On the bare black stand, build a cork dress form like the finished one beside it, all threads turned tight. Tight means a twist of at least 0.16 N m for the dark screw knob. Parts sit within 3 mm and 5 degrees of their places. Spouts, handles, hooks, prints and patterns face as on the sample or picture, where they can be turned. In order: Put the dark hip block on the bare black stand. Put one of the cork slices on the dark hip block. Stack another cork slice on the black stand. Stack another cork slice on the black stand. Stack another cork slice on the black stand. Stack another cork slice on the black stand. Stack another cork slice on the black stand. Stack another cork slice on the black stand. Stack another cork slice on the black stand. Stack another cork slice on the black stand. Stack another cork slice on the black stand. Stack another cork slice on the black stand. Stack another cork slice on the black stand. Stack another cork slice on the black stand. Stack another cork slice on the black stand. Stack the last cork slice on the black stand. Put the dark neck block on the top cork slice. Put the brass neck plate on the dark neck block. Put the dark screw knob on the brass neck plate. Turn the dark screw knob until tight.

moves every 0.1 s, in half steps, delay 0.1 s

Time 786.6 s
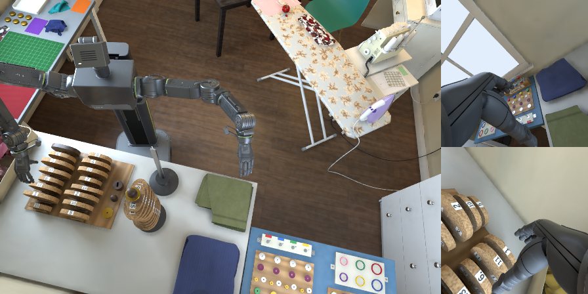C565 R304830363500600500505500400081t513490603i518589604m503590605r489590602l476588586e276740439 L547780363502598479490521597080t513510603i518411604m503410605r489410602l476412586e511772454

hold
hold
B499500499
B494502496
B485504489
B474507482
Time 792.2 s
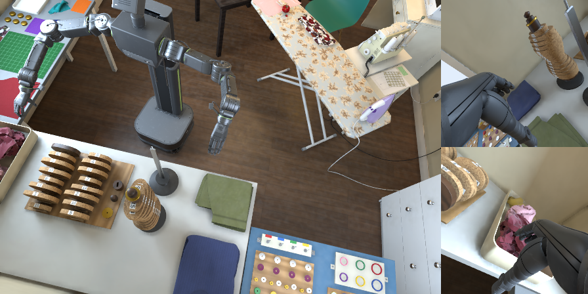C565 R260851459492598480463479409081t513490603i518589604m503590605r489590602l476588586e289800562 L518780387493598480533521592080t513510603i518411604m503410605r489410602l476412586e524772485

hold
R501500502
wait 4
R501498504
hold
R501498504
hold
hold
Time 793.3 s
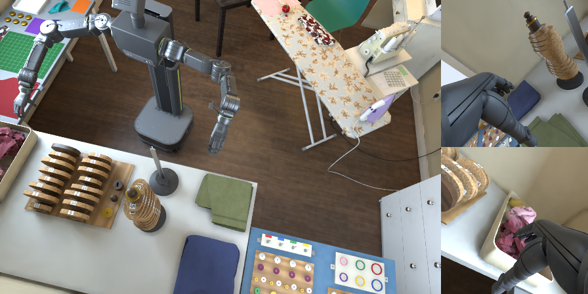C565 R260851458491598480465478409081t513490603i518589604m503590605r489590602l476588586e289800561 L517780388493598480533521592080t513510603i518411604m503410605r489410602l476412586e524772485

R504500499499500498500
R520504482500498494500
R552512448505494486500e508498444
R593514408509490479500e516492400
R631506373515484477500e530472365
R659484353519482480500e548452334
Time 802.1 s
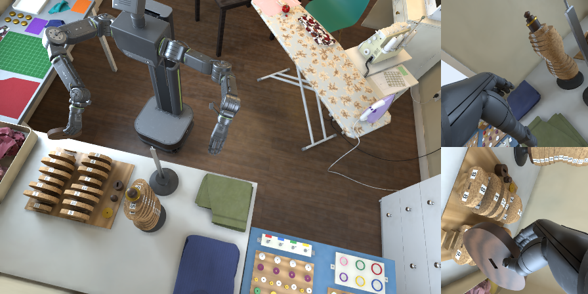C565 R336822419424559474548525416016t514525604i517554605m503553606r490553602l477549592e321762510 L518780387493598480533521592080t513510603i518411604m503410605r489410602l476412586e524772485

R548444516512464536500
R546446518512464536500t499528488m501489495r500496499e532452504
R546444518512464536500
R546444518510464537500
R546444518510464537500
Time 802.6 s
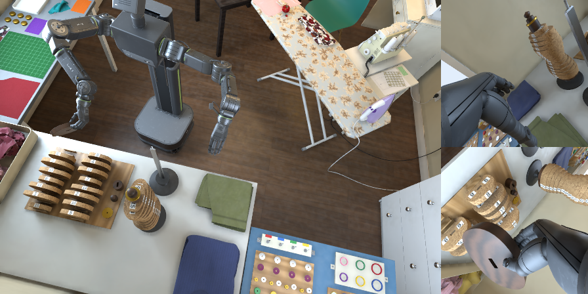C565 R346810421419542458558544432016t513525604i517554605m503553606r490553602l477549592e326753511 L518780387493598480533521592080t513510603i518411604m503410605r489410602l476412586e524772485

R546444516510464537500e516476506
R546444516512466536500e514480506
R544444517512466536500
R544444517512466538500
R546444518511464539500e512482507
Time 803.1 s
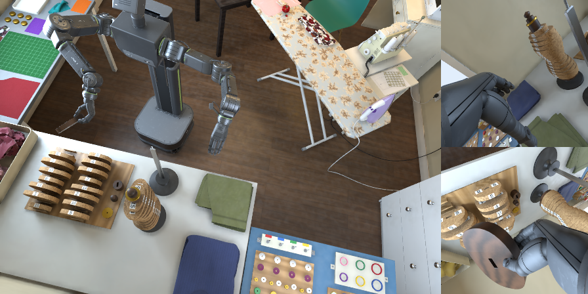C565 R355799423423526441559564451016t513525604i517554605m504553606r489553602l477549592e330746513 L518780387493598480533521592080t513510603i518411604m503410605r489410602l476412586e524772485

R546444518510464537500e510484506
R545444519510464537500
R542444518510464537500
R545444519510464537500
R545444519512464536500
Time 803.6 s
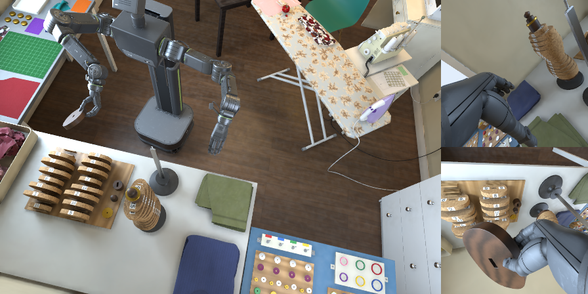C565 R365788426435513425550581471016t513525604i517554605m504553606r489553602l477549592e332741515 L518780387493598480533521592080t513510603i518411604m503410605r489410602l476412586e524772485

R545442519512464536500
R542444518510464537500t498528488i500485495r500496499
R542442518510464537500
R542444518510464537500
R542442518511466539500
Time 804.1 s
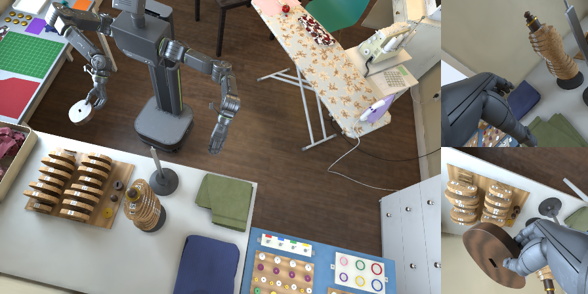C565 R375777428454506411534594488016t513525604i517554605m504553606r489553603l477549592e336736519 L518780387493598480533521592080t513510603i518411604m503410605r489410602l476412586e524772485

R544442517511464539500
R544442517510466537500
R540446516509466533500e524480512
R535450513508470531500
R526462512506476523500
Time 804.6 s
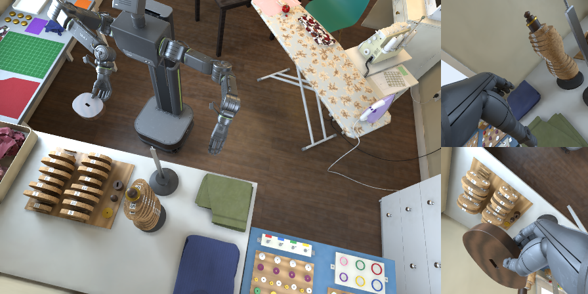C565 R384766431475504403510599501016t513525604i517554605m504553606r489553603l477549592e340731521 L518780387493598480533521592080t513510603i518411604m503410605r489410602l476412586e524772485

R519472509504484515500
hold
R504492505499496504500
hold
hold
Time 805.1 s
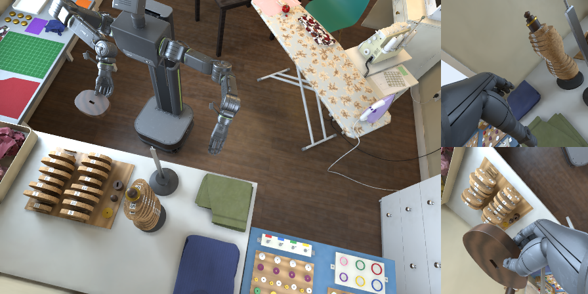C565 R388762431484505401501600505016t512525604i517554605m504553606r489553603l477549592e342729523 L518780387493598480533521592080t513510603i518411604m503410605r489410602l476412586e524772485

hold
B500501501
B501507507
B502518519
Rt498528488r501495498 B502531532
B503542542
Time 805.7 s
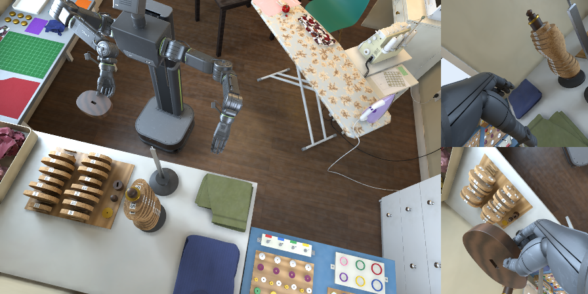C565 R392762430486504401501600504016t512525604i517554605m504553606r489553603l477549592e346729519 L523779389494598480531521593080t513510603i518411604m503410605r489410602l476412586e529772485

B503549549
B503551552
B503548550
B503542543
B502532533
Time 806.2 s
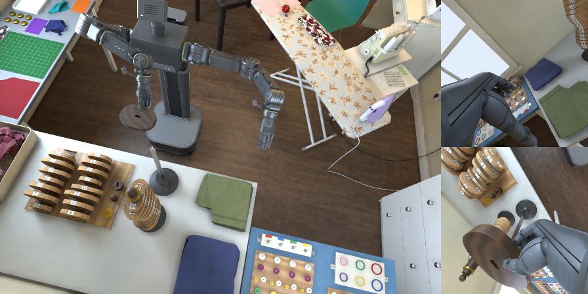C565 R441762416503505400499600505016t512525604i517554605m504553605r490553602l477549592e377729498 L577781398496598479514521597080t513510603i518411604m503410605r489410602l476412586e563772496

B501520521
hold
hold
hold
hold
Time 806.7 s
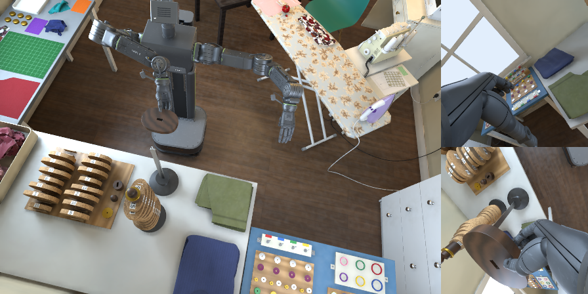C565 R457762415510505401500600505016t512524604i517553605m504553605r490553602l477549592e389729491 L595780406498598479508521597080t513510603i518411604m503410605r489410602l476412586e576772502

hold
hold
hold
hold
hold
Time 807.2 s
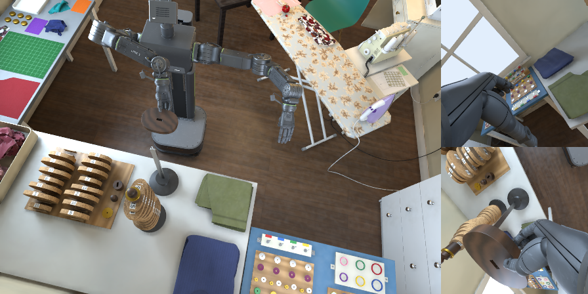C565 R458762415510505401499600505016t512524604i517553605m504553605r490553602l477549592e390729491 L595780406498598479508521597080t513510603i518411604m503410605r489410602l476412586e575772501

hold
R499498502
hold
hold
R496498495498498501500t500528488m500489495r500496499
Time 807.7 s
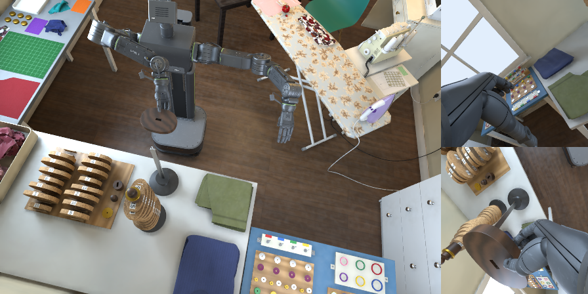C565 R457762414510505401499600505016t512524604i517553605m504553605r490553602l477549592e390729491 L594780406498598479508521597080t513510603i518411604m503410605r489410602l476412586e575772501

R495500483497496503500
R495502466497494505500
R498504453495492505500
R499502452495492505500
R498502461495492505500
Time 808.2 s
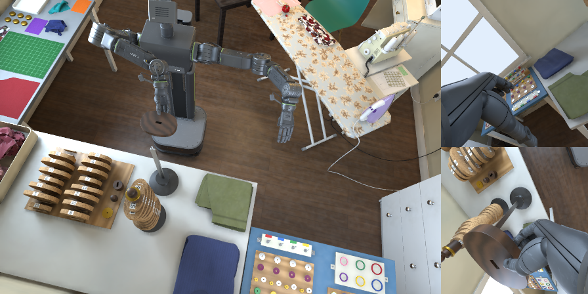C565 R457762410513504401497600504016t512524604i517554605m503553605r489553602l477549592e390731488 L594780406498598479508521597080t513510603i518411604m503410605r489410602l476412586e575772501

hold
R496498493
hold
hold
hold
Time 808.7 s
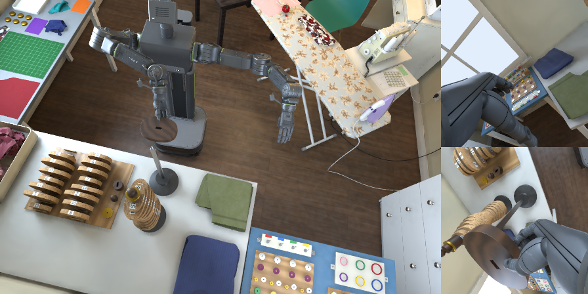C565 R457763404516503401495600502016t512524604i517554605m503553605r489553602l477549592e390733486 L594780406498598479508521597080t513510603i518411604m503410605r489410602l476412586e575772501

hold
R492500488
R486500471
R475502447498502501500e511520478
R468504430e513526474
R468504428
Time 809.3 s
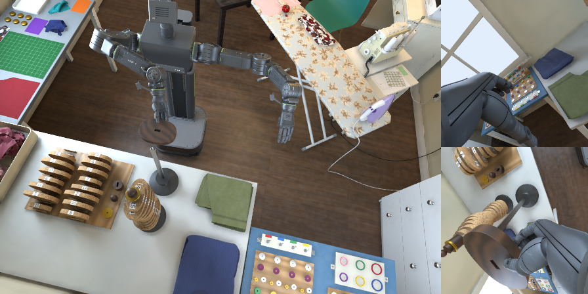C565 R456763400516503401495600502016t512524604i517554605m503553605r489553602l477549592e391735484 L594780406498598479508521597080t513510603i518411604m503410605r489410602l476412586e575772501

R472504437498502501500
R480506456
R486508473
R491512488498500501500
R495516497
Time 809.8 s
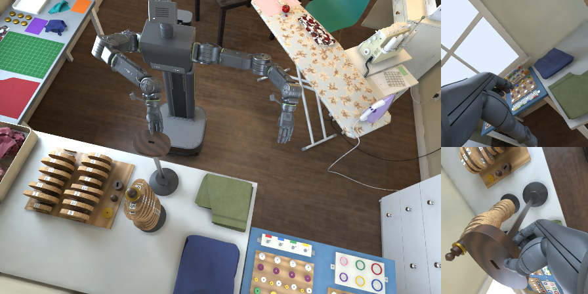C565 R451764388515502401494600502016t512524604i517554605m503553605r489553602l477549592e392740480 L594780406498598479508521597080t513510603i518411604m503410605r489410602l476412586e575772501

R496522501
R497526503
R497530503
R497534505
R497536505
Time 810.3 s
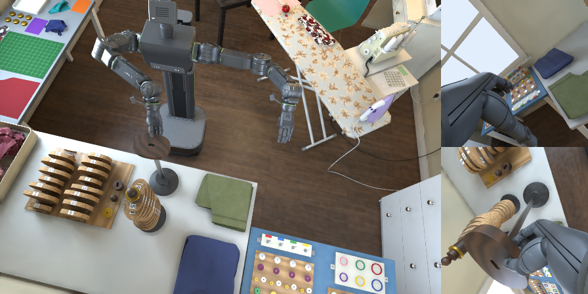C565 R451769387515502401494600501016t512524604i517554605m503553605r489553602l477549592e392742479 L594780406498598479508521597080t513510603i518411604m503410605r489410602l476412586e575772501

R499538504
R499532504e505508495
R497524503e505506495
R497514503e505502496
hold
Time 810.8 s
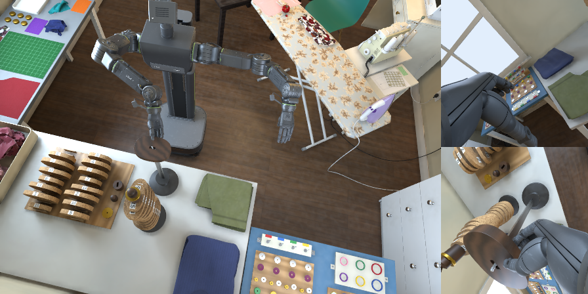C565 R451776387515502401494600501016t512524604i517554605m503553605r489553602l477549592e391743478 L594780406498598479508521597080t513510603i518411604m503410605r489410602l476412586e575772501

hold
R497498505500500500500
hold
hold
R499512502
R499532502
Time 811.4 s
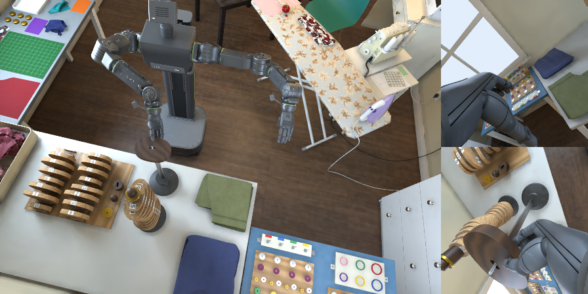C565 R451777387515502401494600501016t512524604i517554605m503553605r489553602l477549592e391743478 L594780406498598479508521597080t513510603i518411604m503410605r489410602l476412586e575772501

R499564502
R499594502
R499620504e494562464
R497636505e490582457
R497644505e488598456
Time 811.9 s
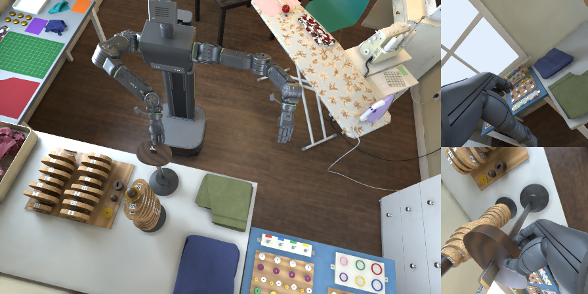C565 R451790387515502401494600501016t512524604i517554605m503553605r489553602l477549592e391748474 L594780406498598479508521597080t513510603i518411604m503410605r489410602l476412586e575772501

R497648505e495602458
R497648505e496610462
R499648504e501614466
R499648504e505612474
R499648504e507624479
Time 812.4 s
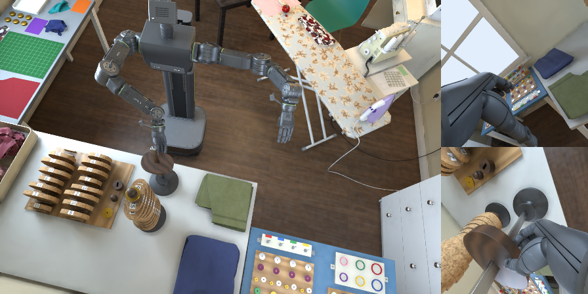C565 R451820387515502401494600501016t512524604i517553605m503553605r489553602l477549592e389768466 L594780406498598479508521597080t513510603i518411604m503410605r489410602l476412586e575772501

R497648505e511622487 Le498498494
R497650505
R497642505e519616501
R497632505e521614507
R497610505e518594512
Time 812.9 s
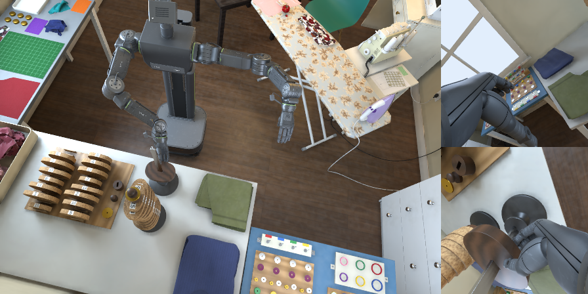C565 R451850387515502401494600501016t512524604i517554605m503553605r489553602l477549592e391791464 L594780406498598479508521597080t513510603i518411604m503410605r489410602l476412586e575772501

R497586505
R499554502
R497530503502500501500t499522492i500490497m501491496r501497499
R497512503511500503500t499508498i500496499m500497499r500499500
R499504502522500504500t500499500i500501500m500501500r500501500l500501500
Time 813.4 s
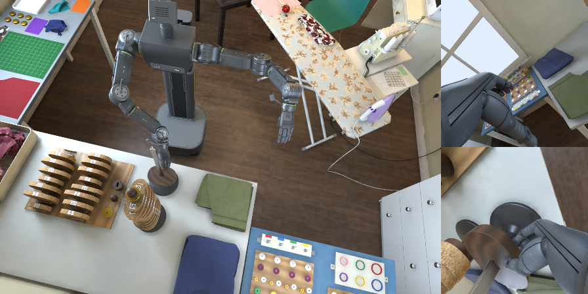C565 R451866387515502401494600501016t512524604i517554605m503553605r489553602l477549592e394805465 L594780406498598479508521597080t513510603i518411604m503410605r489410602l476412586e575772501

R498498501530502504500t500499500m500501500l500502500
R498496501536502505500t500499500i500502500m500502500r500502500l500503500
R499500502541504505500t500498500i500502500m500502500r500503500l500503500
R499506504541504505500t500494500i500505500m500505500r500506500l500507500e527498499
R500506508541502505500i500508500m500507500r500507500l501510500e525512501
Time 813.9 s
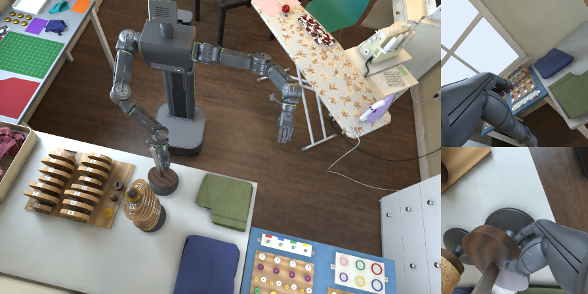C565 R451868387513522403491597521022t512522605i517556605m503556605r489556603l477552592e397801464 L594780406498598479508521597080t513510603i518411604m503410605r489410602l476412586e575772501

R497504513536502505500t501497500i500510501m501506500r500505500l500509500e516520504
R496500518532502504500i500506500m501502500r500502500l500506500e510518506
R494498524524500504500i500499500e504514501
R494498533517500502500i500496500m500499500
R495498543511500501500
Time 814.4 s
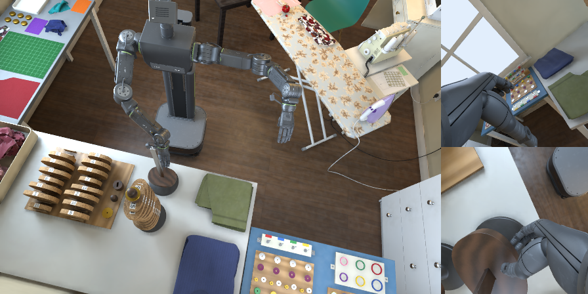C565 R451870390511545412488589544034t513517605i517565605m503562605r489562603l477563592e399803465 L594780406498598479508521597080t513510603i518411604m503410605r489410602l476412586e575772501

R499498558
R507498571
R512498582
R514498581
R511498561
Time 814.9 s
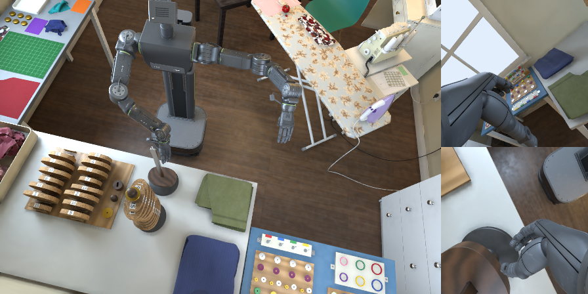C565 R451870401511550414487587548032t513517605i517561606m503561605r489562603l477563592e393803465 L594780406498598479508521597080t513510603i518411604m503410605r489410602l476412586e575772501

hold
hold
hold
hold
hold
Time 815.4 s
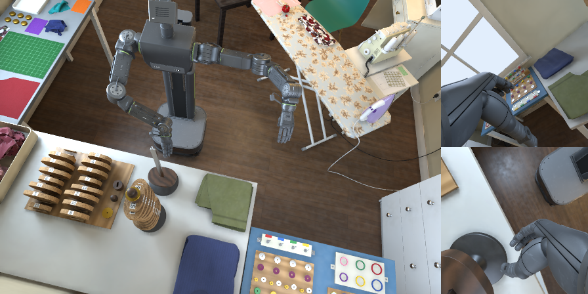C565 R453870408510550414487587548032t513517605i517561606m503561605r489562603l477563592e391802465 L594780406498598479508521597080t513510603i518411604m503410605r489410602l476412586e575772501

R488494501t500504499i500498499m500499499r500498500l500498500
R476486496t501512498i500494499m500497499
R454474490500502500500t500505499i500498500m500499500
R433462483t501512497i500494499m500496499
R409448477t499495501i500502501m500500501
R393438473
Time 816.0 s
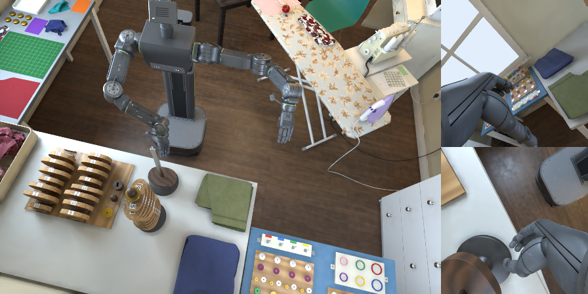C565 R447867407510550414488587549019t513526603i517557605m503559605r489560603l477561592e386800465 L594780406498598479508521597080t513510603i518411604m503410605r489410602l476412586e575772501

R384434471
R384432470500502500500i500501500
R382432470e426456526
R381432468
R381430468
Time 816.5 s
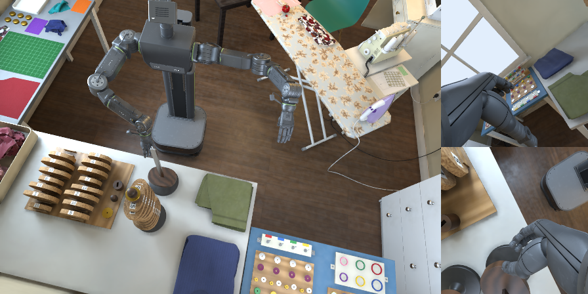C565 R423853400509550414488586549027t512520604i517559606m503559606r489560603l477561592e366790471 L594780406498598479508521597080t513510603i518411604m503410605r489410602l476412586e575772501

R382432470500502500500
R380432471
R382432470
R389438472498502501500
R402444475
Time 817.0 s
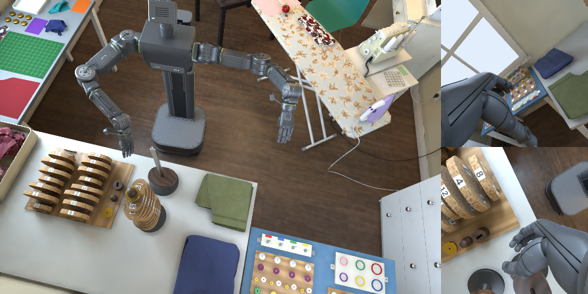C565 R402841394509550414488586549027t512520604i517559606m503559606r489560603l477561592e357786476 L594780406498598479508521597080t513510603i518411604m503410605r489410602l476412586e575772501

R422456482
R447468488500502500500
R469482494
hold
hold
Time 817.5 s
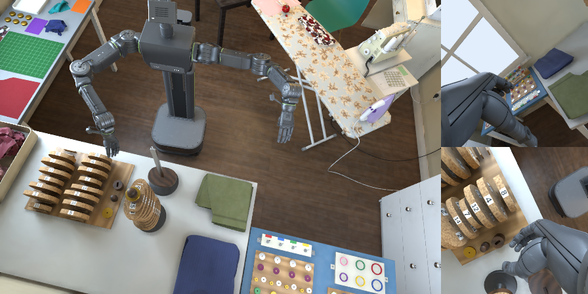C565 R387833390508550414489586549027t512520604i517559606m503559606r489560603l477561592e352783480 L594780406498598479508521597080t513510603i518411604m503410605r489410602l476412586e575772501

hold
hold
B502501498
B508502494
B516505488
B525507481
